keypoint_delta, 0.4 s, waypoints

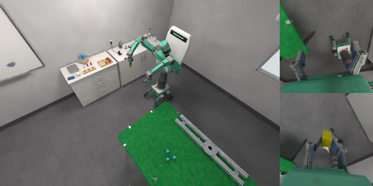R -118 1351 1648, 1 100 0, 30 0 96, 26. L 157 1363 1212, 0 100 0, -57 0 82, 116. Base. Camera 1582, 2 79 62, 100 -3 0

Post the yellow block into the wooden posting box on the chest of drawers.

R502499498507500526491500476 L502500498499500501499501501 B509495500
